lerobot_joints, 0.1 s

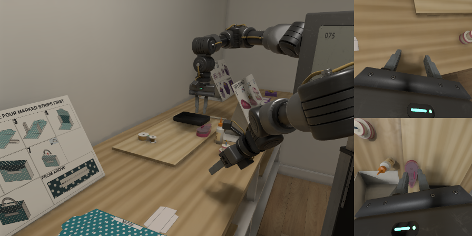R joints 127 90 -137 122 -81 -5 -115, 310 -533 142, 1 0 -100, 84 -55 1, 24. L joints 79 5 -116 109 -26 -37 106, 422 -115 82, 26 -60 -76, -92 -40 0, 60. Torso joints 785. Base. Camera 825 586 491, -32 -90 -30, -94 33 4
{"right_j1.pos": 127.1, "right_j2.pos": 89.8, "right_j3.pos": -137.2, "right_j4.pos": 122.3, "right_j5.pos": -80.7, "right_j6.pos": -5.4, "right_j7.pos": -114.8, "right_grip.pos": 22, "left_j1.pos": 79.5, "left_j2.pos": 5.2, "left_j3.pos": -115.7, "left_j4.pos": 108.8, "left_j5.pos": -26.1, "left_j6.pos": -37.0, "left_j7.pos": 105.9, "left_grip.pos": 54, "t1.pos": 785.1, "forward.pos": 0.0, "left.pos": 0.0, "turn_left.pos": 0.0}

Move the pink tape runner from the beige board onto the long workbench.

{"right_j1.pos": 111.8, "right_j2.pos": 95.0, "right_j3.pos": -126.5, "right_j4.pos": 117.4, "right_j5.pos": -77.7, "right_j6.pos": -9.0, "right_j7.pos": -115.2, "right_grip.pos": 22, "left_j1.pos": 79.2, "left_j2.pos": 5.2, "left_j3.pos": -116.0, "left_j4.pos": 108.4, "left_j5.pos": -25.6, "left_j6.pos": -36.9, "left_j7.pos": 105.3, "left_grip.pos": 54, "t1.pos": 787.0, "forward.pos": 0.1, "left.pos": 0.0, "turn_left.pos": 0.0}
